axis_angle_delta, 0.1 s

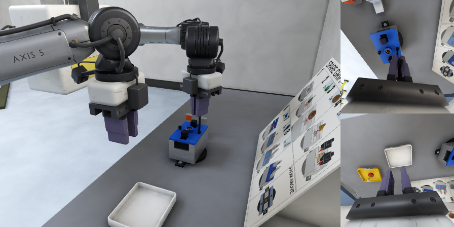R 464 -367 185, 0 0 -100, -1 100 0, 19. L 532 -120 144, 0 0 -100, 91 -42 0, 5. Base. Camera 701 -684 390, -38 83 -40, 91 41 -2

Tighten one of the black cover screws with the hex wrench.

right position: 0.0 0.0 0.0
left position: -0.2 0.1 -0.2; rotation: 0.00 0.00 -1.00 29.6; gripper: 0.0
